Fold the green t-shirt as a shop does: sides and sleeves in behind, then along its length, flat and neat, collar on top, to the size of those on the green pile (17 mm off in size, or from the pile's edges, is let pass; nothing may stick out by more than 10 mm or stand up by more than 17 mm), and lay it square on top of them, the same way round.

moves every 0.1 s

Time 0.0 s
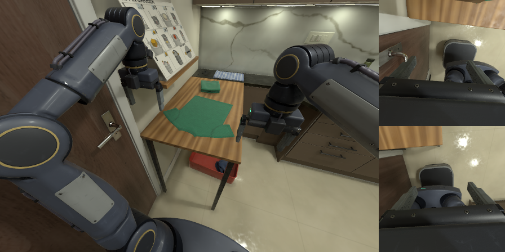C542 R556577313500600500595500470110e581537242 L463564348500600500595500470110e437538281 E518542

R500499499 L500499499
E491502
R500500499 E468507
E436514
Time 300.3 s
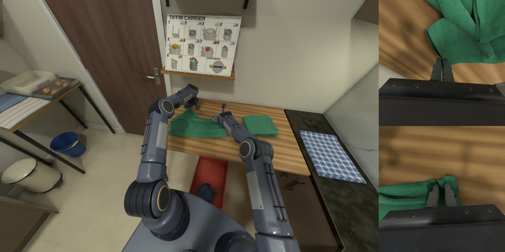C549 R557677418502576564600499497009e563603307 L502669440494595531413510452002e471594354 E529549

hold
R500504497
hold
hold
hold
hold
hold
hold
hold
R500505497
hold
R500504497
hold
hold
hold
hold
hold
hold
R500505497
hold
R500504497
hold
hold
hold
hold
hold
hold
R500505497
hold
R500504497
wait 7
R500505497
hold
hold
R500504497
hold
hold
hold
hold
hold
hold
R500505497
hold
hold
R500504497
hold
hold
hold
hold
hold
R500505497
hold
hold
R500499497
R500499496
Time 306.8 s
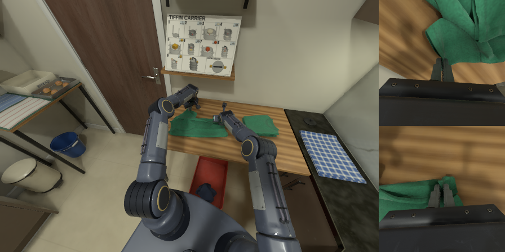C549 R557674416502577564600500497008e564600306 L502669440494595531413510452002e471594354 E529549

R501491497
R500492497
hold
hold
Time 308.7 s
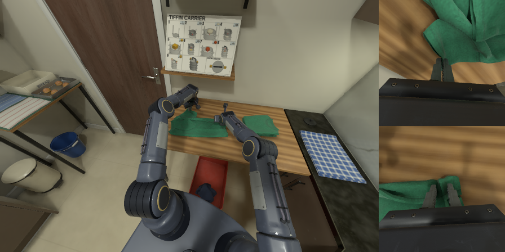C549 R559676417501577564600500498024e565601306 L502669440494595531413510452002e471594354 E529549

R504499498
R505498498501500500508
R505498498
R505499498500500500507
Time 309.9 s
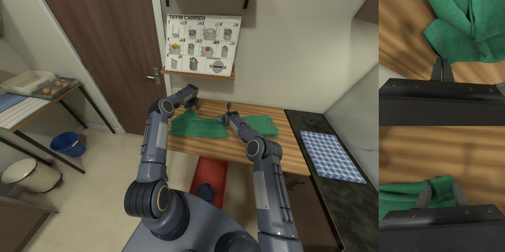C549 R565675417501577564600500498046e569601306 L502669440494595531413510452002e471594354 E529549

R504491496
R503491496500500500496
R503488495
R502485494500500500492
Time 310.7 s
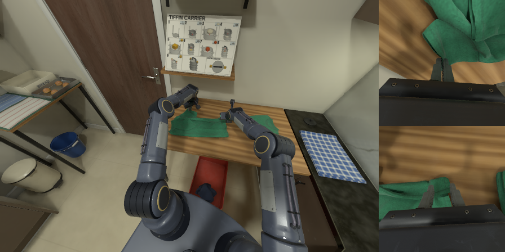C549 R567665413501577564600500498034e571590303 L502669440494595531413510452002e471594354 E529549

R501491496
hold
hold
R500499498 L500494497500498499500
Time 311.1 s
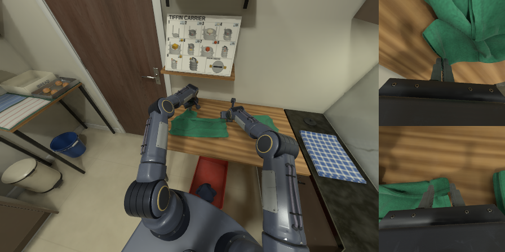C549 R567663413501577564600500498034e572588302 L502669440494595530413510451002e471594354 E529549

L499490496500496498500
L498488495499496498500
L498488494499495498500
L498487494500494498500
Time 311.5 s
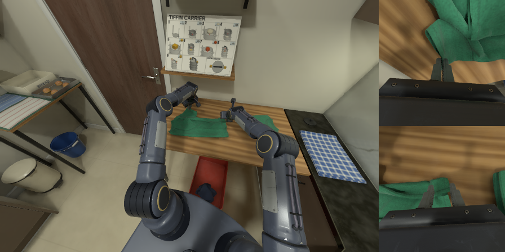C549 R567663413501577564600500498034e572588302 L502664438495596529417513445002e469591353 E529549

L498486493500494499500
L497486492499494498500
L498487492499493498500
L498486492499492497500
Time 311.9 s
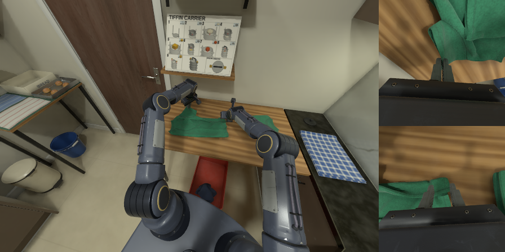C549 R567663413501577564600500498034e572588302 L501659435495596528424514437002e467586351 E529549

L498487491498492497500
L497488490498491497500
L498489489498491498500
L498490489498490498500
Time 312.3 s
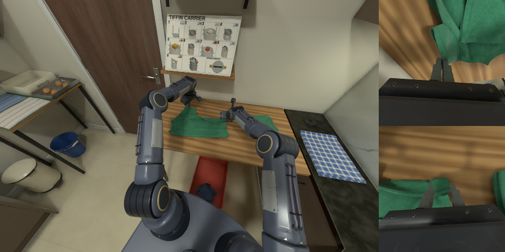C549 R567663413501577564600500498034e572588302 L499654432495597524433515427002e466582349 E529549

L499492488498489497500
L498493487498488496500
L497494486498488497500
L498494485497487497500
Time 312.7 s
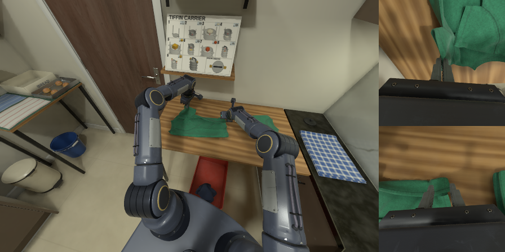C549 R567663413501577564600500498034e572588302 L498652427496598521448516416002e463577347 E529549

L499495483496486496500
L498495482496485496500
L498495482496485497500
L498496482496485497500
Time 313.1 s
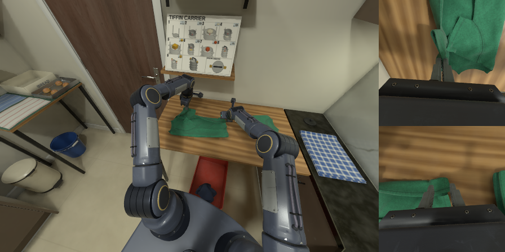C549 R567663413501577564600500498034e572588302 L498650420498599514469513406002e461573345 E529549

L499497482496485497500
L498498482496486498500
L498500483496487498500
L498503483496487498500
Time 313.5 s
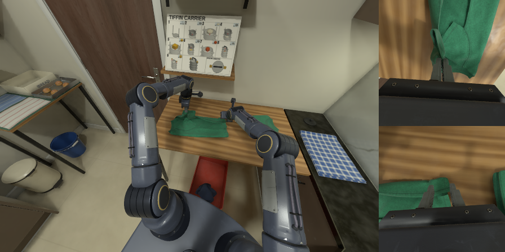C549 R567663413501577564600500498034e572588302 L497650413499600508490508401002e459570343 E529549

L498506483496487498500
L499508483496488499500
L499509484496489499500e496502501
L499510485497489499500e495502501
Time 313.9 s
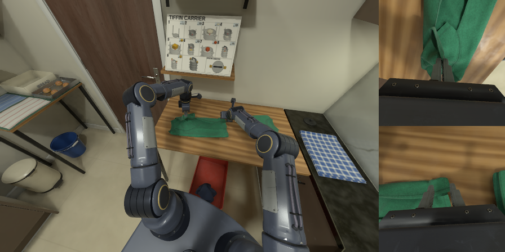C549 R567663413501577564600500498034e572588302 L496654406500600502508502400002e457569342 E529549

L499510485497490499500
L499510485498491500500
L499510486499491500500
L499510487500491500500
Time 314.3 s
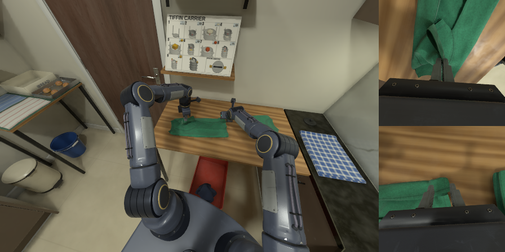C549 R567663413501577564600500498034e572588302 L495659401500600500522500402002e456568341 E529549

L499510487500491500500
L499509488500492500500
L499509489500493500500
L499510489500494500500
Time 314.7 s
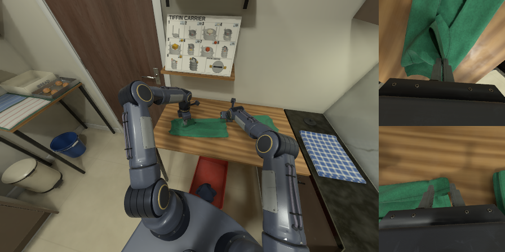C549 R567663413501577564600500498034e572588302 L495664396500600500533500406002e455566340 E529549

L499510489500494500500
L500509490500494500500
L500509491500495500500
L499509492500496500500
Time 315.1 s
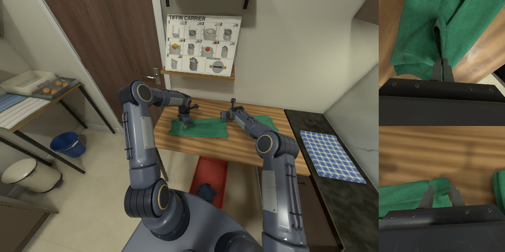C549 R567663413501577564600500498034e572588302 L494669392500600500541500409002e456566340 E529549

L500508492500496500500
L500507493500496500500
L500506493500497500500
L500504495
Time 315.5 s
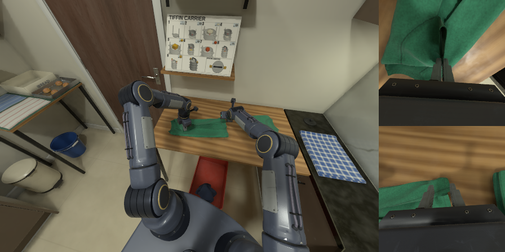C549 R567663413501577564600500498034e572588302 L494672390500600500545500411002e456566340 E529549

hold
hold
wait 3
L500501500
L499503501
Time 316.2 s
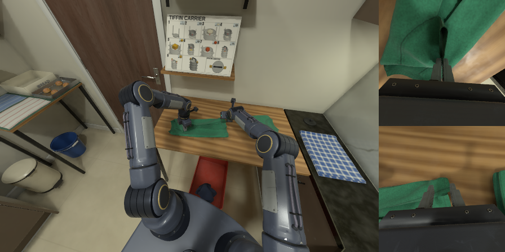C549 R567663413501577564600500498034e572588302 L494673390500600500545499411002e456566340 E529549

L499504501501499500500
L500503500501499500510
L501501498500500500507
L501499497500500500513
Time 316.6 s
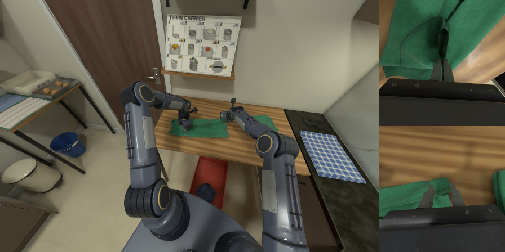C549 R567663413501577564600500498034e572588302 L494674390500600500546500411002e456567341 E529549

L502499496
L502499495500500500517
L502499496
L501498497500500500505
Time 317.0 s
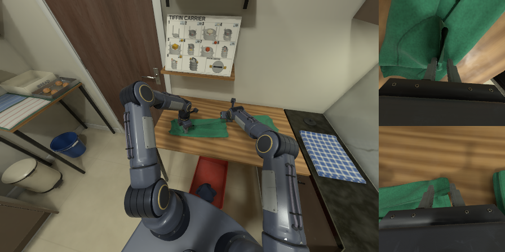C549 R567663413501577564600500498034e572588302 L495674389500600500546500411026e456567340 E529549

L501499496
R501499498 L502499496
R502497495
R504494492499500501500 L501499498
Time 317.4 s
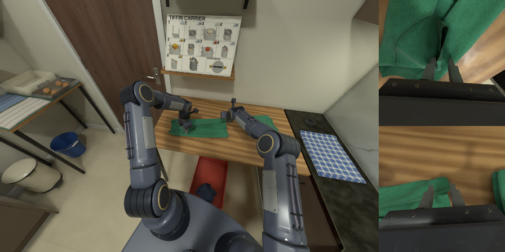C549 R568662412501577564600500498034e572587302 L495674388500600500546500411026e456566340 E529549

R505493489498500501500
R505493488497500500500 L501499497
R505493487497500500500 L502497496
R506492486498501500500 L503496494
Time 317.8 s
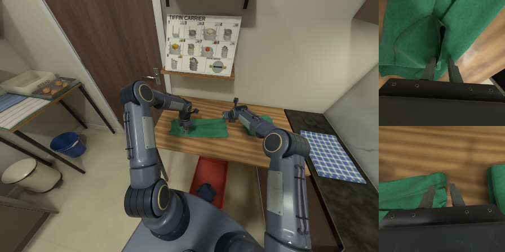C549 R570659407501579561600500498034e574582300 L496674387500600500546500411026e457566340 E529549

R506492485497501500500 L503495493
R505492485497500500500 L502495494
R506492484497500500500 L502489496
R506493483496500500500 L502483497500500500503
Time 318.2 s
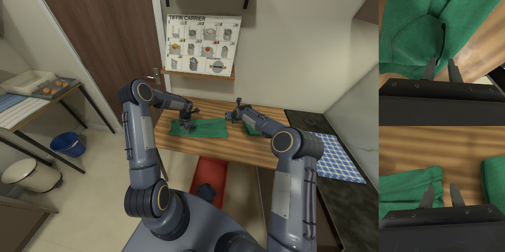C549 R572656401501582557600500497034e576576296 L497670386500600500546500411026e457564338 E529549

R505494483496500500500 L501480497
R504494484497500500500 L500481497500500501504
R504495483497500500500 L501481497
R504496483496500501497 L502481498501500500500
